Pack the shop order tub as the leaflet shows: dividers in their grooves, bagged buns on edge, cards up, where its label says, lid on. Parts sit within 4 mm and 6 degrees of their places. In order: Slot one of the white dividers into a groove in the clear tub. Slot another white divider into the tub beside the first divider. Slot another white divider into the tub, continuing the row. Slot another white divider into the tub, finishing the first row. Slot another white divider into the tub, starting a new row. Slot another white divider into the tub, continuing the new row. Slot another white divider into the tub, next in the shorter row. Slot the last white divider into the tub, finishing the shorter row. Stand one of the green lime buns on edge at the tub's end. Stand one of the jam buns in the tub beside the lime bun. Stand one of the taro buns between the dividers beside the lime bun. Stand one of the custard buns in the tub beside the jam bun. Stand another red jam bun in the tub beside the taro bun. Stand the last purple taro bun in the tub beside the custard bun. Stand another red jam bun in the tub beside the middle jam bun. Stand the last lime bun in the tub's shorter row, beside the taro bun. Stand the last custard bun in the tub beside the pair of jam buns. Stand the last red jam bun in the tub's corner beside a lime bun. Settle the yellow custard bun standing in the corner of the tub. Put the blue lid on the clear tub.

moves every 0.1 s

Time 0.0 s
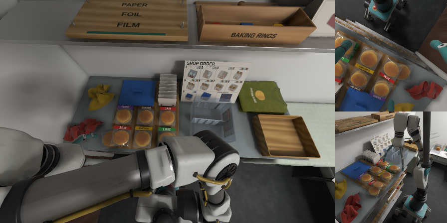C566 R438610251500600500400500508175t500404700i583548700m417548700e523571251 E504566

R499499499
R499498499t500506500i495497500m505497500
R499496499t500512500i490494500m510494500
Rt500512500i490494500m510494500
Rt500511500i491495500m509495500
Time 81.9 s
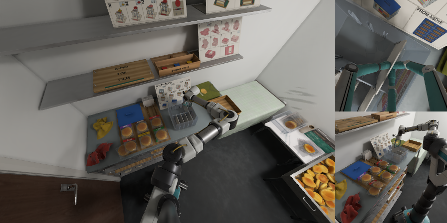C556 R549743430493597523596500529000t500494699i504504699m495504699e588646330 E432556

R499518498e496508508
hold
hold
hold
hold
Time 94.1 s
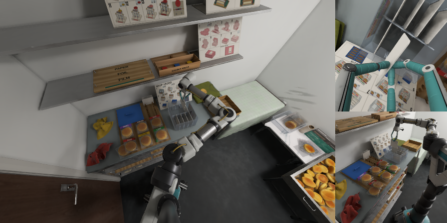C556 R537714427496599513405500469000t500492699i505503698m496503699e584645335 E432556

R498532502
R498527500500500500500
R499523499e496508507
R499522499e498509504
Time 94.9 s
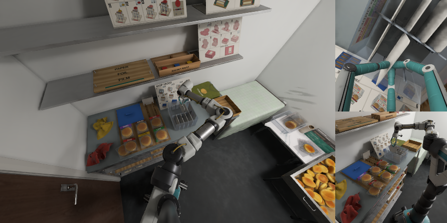C556 R537735427496599512405500468000t500492699i505503698m496503699e583648338 E432556

R500534499
R500528499e494509509
R499517499
R499508498
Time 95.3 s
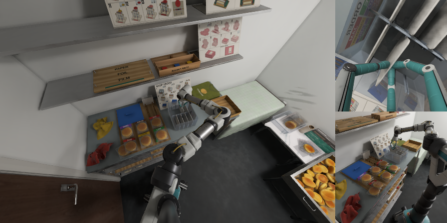C556 R537746427496599512405500468000t500492699i505503698m496503699e582650339 E432556

R499501498
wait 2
R500500499t500508497i491494496m509494496
R500498499t500503499i497498499m503498499
R499488499t500499500i501500500m499500500
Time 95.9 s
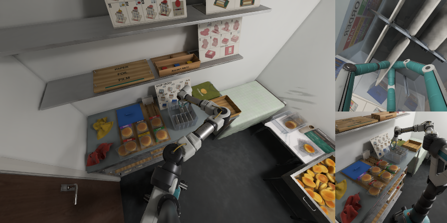C556 R537746427496599512405500468000t500491699i505504699m496503699e582650339 E432556

R499474499t500499500i501501500m499501500
R497458498500501500500t500498500i502501500m498501500
R494450496501502500500t500498500i502501500m498501500e501495498
R482455491501507499500t500495500i505503500m494503500
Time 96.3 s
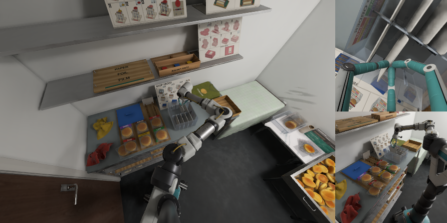C556 R536735427496599513405501469006t500489699i507505699m494504699e583648337 E432556

R470466486502513499500t500495500i506503500m492504500
R458479482502518498500i505503500
R450488480503521498500
R445494480504522498500i502501500e482500522
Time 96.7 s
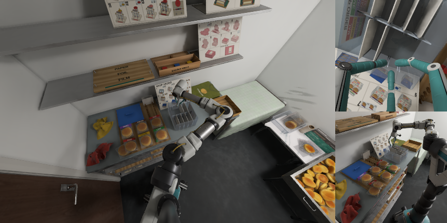C556 R524726422501599516401503487019t500484699i513508699m486508699e582645339 E432556

R442498481504523498500e478505527
R440501482504523498500
R439505484504523498500
R437510488505523497500
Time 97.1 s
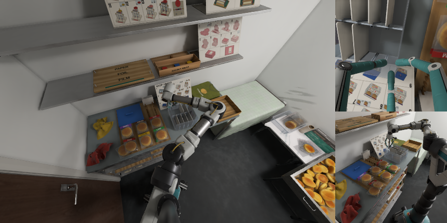C556 R505726417509598519401506514020t500484699i515509699m486508699e573647349 E432556

R435514492505522497500
R433520497506521497500
R434524502506521497500
R437524511506521498500
